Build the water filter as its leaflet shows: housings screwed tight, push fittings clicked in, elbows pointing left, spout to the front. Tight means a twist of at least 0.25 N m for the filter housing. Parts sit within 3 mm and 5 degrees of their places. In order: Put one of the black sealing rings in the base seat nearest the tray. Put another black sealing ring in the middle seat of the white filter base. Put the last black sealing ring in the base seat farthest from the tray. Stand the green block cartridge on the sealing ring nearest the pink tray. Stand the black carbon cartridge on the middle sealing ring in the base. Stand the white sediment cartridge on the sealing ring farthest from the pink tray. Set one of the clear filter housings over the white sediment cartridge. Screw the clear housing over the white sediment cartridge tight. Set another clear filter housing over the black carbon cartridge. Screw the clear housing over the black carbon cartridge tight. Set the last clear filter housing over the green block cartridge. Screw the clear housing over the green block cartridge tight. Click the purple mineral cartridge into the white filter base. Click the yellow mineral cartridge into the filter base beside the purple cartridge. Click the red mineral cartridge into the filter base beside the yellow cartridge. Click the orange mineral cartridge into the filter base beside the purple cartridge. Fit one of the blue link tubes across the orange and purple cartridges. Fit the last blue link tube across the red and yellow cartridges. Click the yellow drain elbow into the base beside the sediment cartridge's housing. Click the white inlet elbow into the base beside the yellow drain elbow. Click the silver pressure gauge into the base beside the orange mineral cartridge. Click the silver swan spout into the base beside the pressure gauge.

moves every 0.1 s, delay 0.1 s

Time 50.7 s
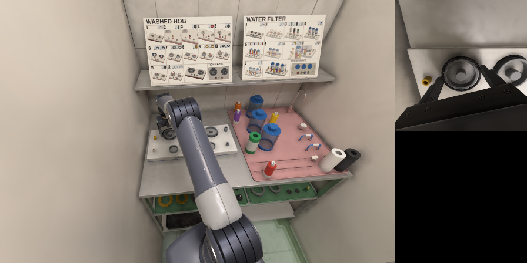C545 R460670415500600501592500538091e491578343

R501510500
R501507500
hold
hold
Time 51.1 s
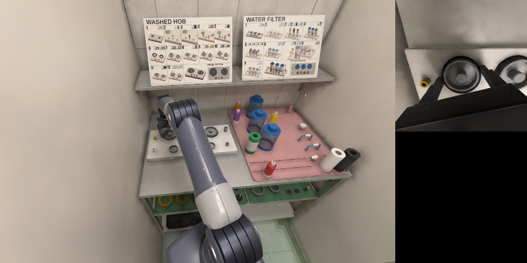C544 R460672416499600501592500538091e490579345

R501498500
R501489500
R501483500
R501484499
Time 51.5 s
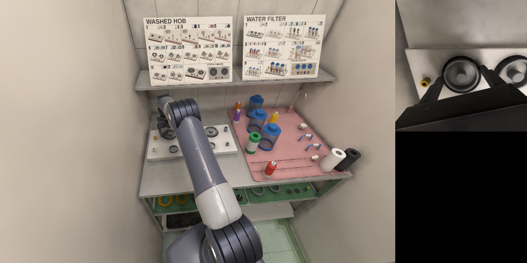C545 R460670415500600501592500538091e491578343

R501490499
hold
hold
hold
